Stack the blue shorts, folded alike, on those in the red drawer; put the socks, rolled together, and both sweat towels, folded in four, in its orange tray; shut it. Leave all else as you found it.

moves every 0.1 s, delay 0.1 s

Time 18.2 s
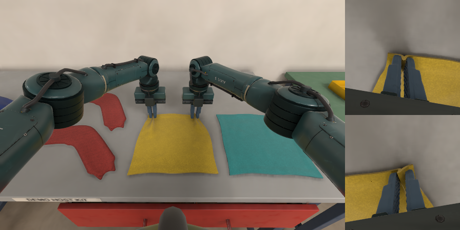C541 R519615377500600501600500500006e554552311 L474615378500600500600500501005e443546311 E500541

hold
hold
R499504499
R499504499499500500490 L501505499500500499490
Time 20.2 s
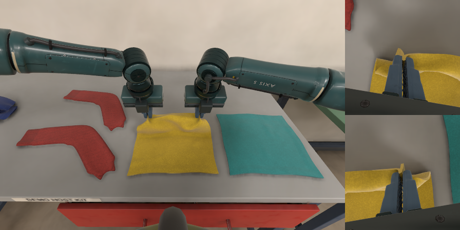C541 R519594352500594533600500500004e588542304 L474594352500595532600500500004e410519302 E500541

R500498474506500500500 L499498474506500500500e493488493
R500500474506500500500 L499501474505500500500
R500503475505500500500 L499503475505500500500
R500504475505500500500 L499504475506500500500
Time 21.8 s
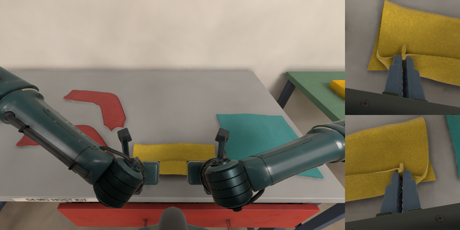C541 R519612316500579561600500500004e591557300 L474612316500579561600500500004e416529306 E500541

R500502499
hold
R500500500 L500500500
R501488502501500499500 L499489502501500500500
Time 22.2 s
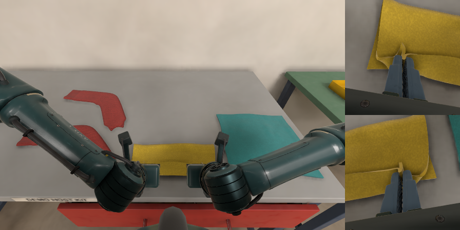C541 R519612316500579562600500500004e591557301 L474612316500579561600500500004e416529306 E500541

R501475506503500499500 L499477505503500500500e496482495
R500470509505500500500 L499471509504500500500e496477493
R500471511505500500500 L500471511504500501500
R501471514505500499500 L500472514505500500500
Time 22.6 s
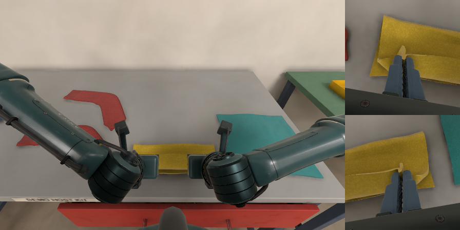C541 R519600319500575566600500500004e591550301 L474601319500576565600500500004e413521303 E500541

R501472517505500499500 L500473517506500500500
R500474521505500500500 L500473521506500500500
R500477525505500500500 L500476525505500500500e493484491
R501483527505500500500 L500483527505500500500
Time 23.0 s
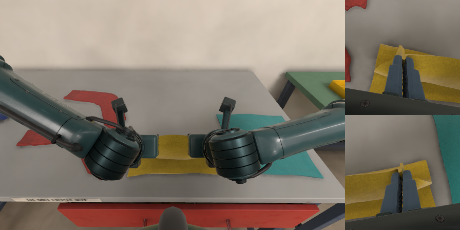C541 R519589328500570572600500500004e593543301 L474589328500570571600500500004e410514299 E500541

R500490528505500500500 L500491528505500500500
R500496533505500500500 L501497533505500500500
R500501535505500500500 L501500536505500500500e501503502
R500503529505500500500 L501502529505501500500
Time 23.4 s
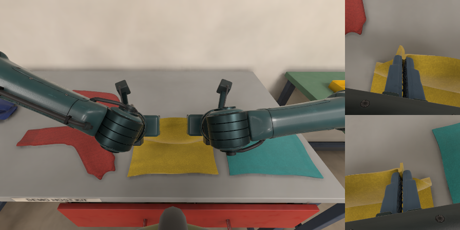C541 R520586342500565576600500500004e594542301 L474587343500565576600500500004e409514299 E500541

R500504516505499500500 L500504515505501500500
R500505496506499500500 L500506495505500500500
R500507479506500500500 L500507479506500500500
R500510471506500500500 L500510471506500500500e509509507
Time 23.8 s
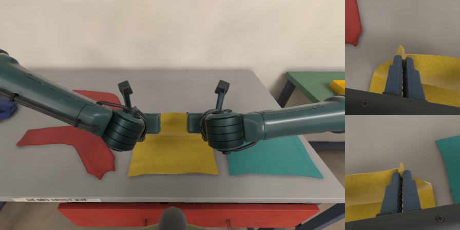C541 R519589342500558582600500501004e594545301 L474589342500558581600500500004e410518301 E500541

R500512470505500500500 L499512470505500500500e513511508
R500515472505501500500e488502507 L499515473505500500500e515516510
R499518475504501500500e476481514 L500517475505499500500
R499520478503500499500e463466518 L500520478504499500500
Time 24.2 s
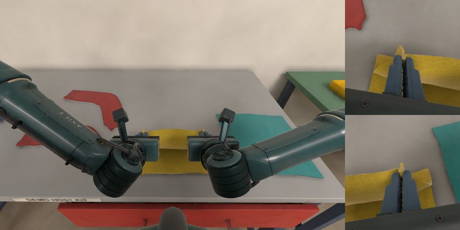C541 R519595330500551586600500500004e588545304 L474595330500551586600500500004e417524306 E500541

R500522480503500499500e454467518 L500522481503500500500
R501524484e454478514 L499524483503500500500
R502524487501501499500e459491510 L499524486
R502515493e475498505 L500515492
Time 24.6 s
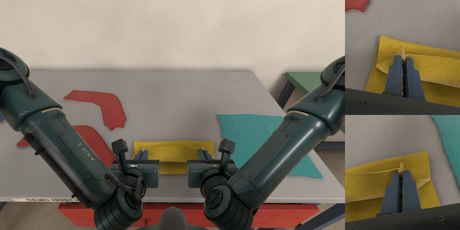C541 R519605322500547588600500500004e568535310 L474606322500548588600500500004e424536309 E500541

R500505497500500500500e491501501
Re499500500
L500501500
hold
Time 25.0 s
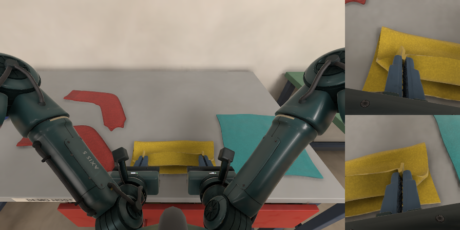C541 R519607322500547588600500500004e566535310 L474607321500548588600500500004e425537309 E500541

hold
hold
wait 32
R503499497499500500540 L498498497500501500540
R505497494498500500540 L495496495499501500540
